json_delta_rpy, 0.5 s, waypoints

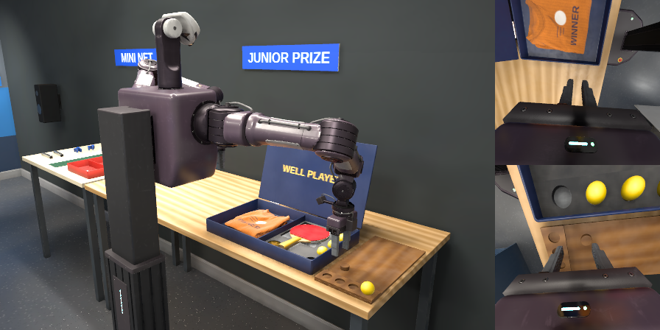R 392 -410 889, 0 0 -100, 100 0 0, 55. L 399 169 1057, 0 -7 -100, -100 -1 0, 16. Base. Camera -671 -1018 1500, 69 67 -27, 69 -72 -1

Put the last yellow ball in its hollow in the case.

{"right": {"position": {"x": -58.4, "y": -126.4, "z": -15.6}, "rotation": {"roll": -0.3, "pitch": -0.2, "yaw": 0.0}}, "left": {"position": {"x": 0.1, "y": 0.0, "z": 0.0}}, "base": {"forward": 0.0, "left": -0.1, "turn_left": 0.0}}
